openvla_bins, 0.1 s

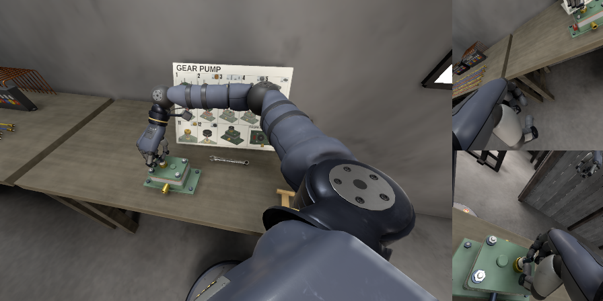R -234 40 569, -2 70 71, -44 64 -64, 1, tips 18 35 106, 18 59 107, 6 43 74, -10 40 65, -21 39 59. L -532 276 180, 0 67 74, 21 72 -66, 9, tips 18 -30 107, 18 -64 107, 7 -43 74, -10 -40 66, -22 -39 60. Base. Head -42 48. Camera 1418, 0 -67 -74

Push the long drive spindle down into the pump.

128 128 128 128 128 128 10 128 128 128 128 128 128 128 128 128 128 128 128 128 128 128 128 128 128 128 128 128 24 128 128 128 128 128 128 128 128 128 128 128 128 128 128 128 128 128 128 128 128
